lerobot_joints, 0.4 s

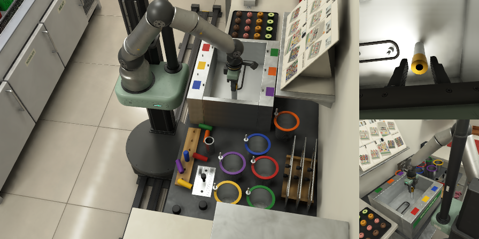R joints -64 30 35 115 -25 43 26, 22 458 145, 0 0 -100, 100 -4 0, 40. Torso joints 463. Base. Camera 1207 606 1501, -56 -21 -80, -21 97 -11
{"j1.pos": -63.6, "j2.pos": 29.8, "j3.pos": 35.2, "j4.pos": 114.6, "j5.pos": -25.0, "j6.pos": 42.9, "j7.pos": 25.9, "grip.pos": 37, "t1.pos": 463.4, "forward.pos": 0.0, "left.pos": 0.0, "turn_left.pos": 0.0}

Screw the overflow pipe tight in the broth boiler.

{"j1.pos": -55.3, "j2.pos": 33.5, "j3.pos": 46.2, "j4.pos": 114.7, "j5.pos": -33.7, "j6.pos": 45.8, "j7.pos": -13.7, "grip.pos": 37, "t1.pos": 463.4, "forward.pos": 0.0, "left.pos": 0.0, "turn_left.pos": 0.0}
